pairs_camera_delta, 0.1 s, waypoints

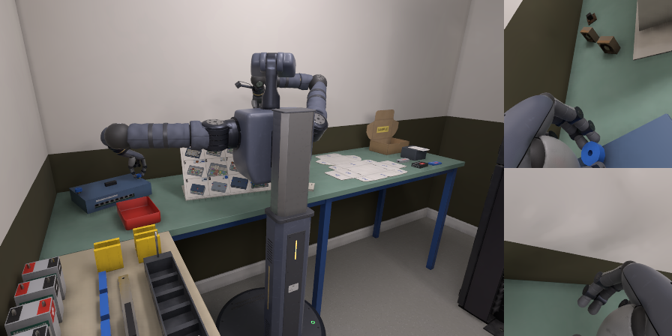R 21 -277 1570, -1 95 31, 8 -31 95, 30, tips 15 24 124, 24 69 125, 6 69 125, -10 40 66, -21 39 60. L -552 30 1407, -1 95 31, -60 25 -76, 20, tips 15 -29 124, 24 -64 126, 6 -65 126, -10 -40 66, -21 -39 59. Base. Camera 547, 1 -95 -31

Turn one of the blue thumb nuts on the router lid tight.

R: position x=+0 y=+0 z=+1 rotation rx=-0.3 ry=+0.3 rz=+0.3 thumb thumb_x=-1 thumb_y=+0 thumb_z=+0 ring ring_x=+0 ring_y=+0 ring_z=-1 little little_x=+0 little_y=+0 little_z=+0 | L: position x=+0 y=+0 z=+0 rotation rx=-0.1 ry=+0.1 rz=+0.0 grip=-18 thumb thumb_x=+3 thumb_y=-28 thumb_z=-11 index index_x=-2 index_y=+14 index_z=-5 middle middle_x=+0 middle_y=+15 middle_z=-6 ring ring_x=+0 ring_y=+0 ring_z=-3 little little_x=+1 little_y=+0 little_z=-3 | base forward=+0 left=+0 turn_left=+0.0
